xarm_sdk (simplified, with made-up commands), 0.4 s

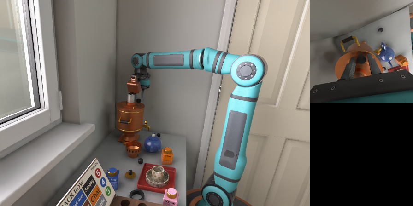R 605 1 243, 1 0 -100, -95 -30 0, 35. Camera -66 806 558, 54 -79 -30, -81 -58 8
arm.set_servo_cartesian([605.0, 0.7, 243.5, -179.8, -0.2, -72.3])
arm.set_gripper_position(268)

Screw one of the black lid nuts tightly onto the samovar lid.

arm.set_servo_cartesian([605.1, 0.4, 242.2, -179.8, -0.2, -78.0])
arm.set_gripper_position(0)
